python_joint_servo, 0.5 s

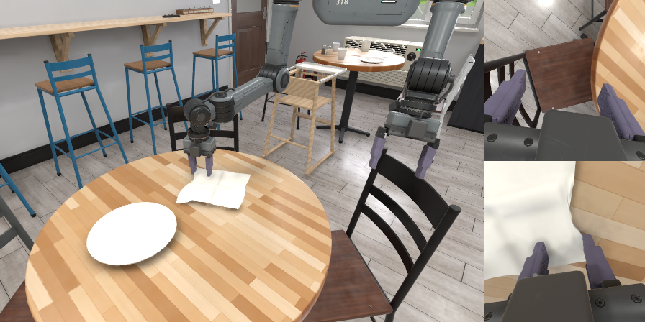R joints 2 2 28 87 25 -89 -51, 377 -468 799, 0 -2 -100, -2 -100 2, 46. L joints 11 -5 -19 101 0 -95 19, 519 71 970, 29 -12 -95, -2 -99 11, 94. Torso joints 537. Base. Camera 1142 -162 1330, -83 -18 -52, -21 98 0
right.servo_j([0.038, 0.029, 0.485, 1.512, 0.430, -1.552, -0.893])
right.gripper.move(0.046)
left.servo_j([0.194, -0.083, -0.330, 1.765, -0.005, -1.660, 0.335])
left.gripper.move(0.094)
torso.move(0.537)
base.move(0.000, 0.000, 0.000)

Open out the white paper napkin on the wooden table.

right.servo_j([0.122, 0.084, 0.477, 1.465, 0.417, -1.617, -0.878])
right.gripper.move(0.039)
left.servo_j([0.192, -0.083, -0.330, 1.767, -0.005, -1.660, 0.334])
